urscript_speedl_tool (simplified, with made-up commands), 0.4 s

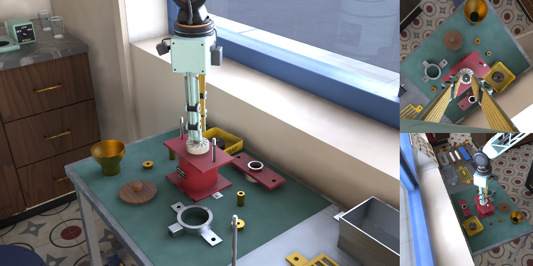R -18 510 933, 0 100 1, 22 -1 98, 34. Base. Camera 677, -1 49 87, 100 2 0

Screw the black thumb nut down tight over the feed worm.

speedl(in_tool([0.000, 0.001, 0.000, 0.01, -0.01, -1.51]), a=5)
rq_move(206)
set_base([0.000, 0.000, 0.000])
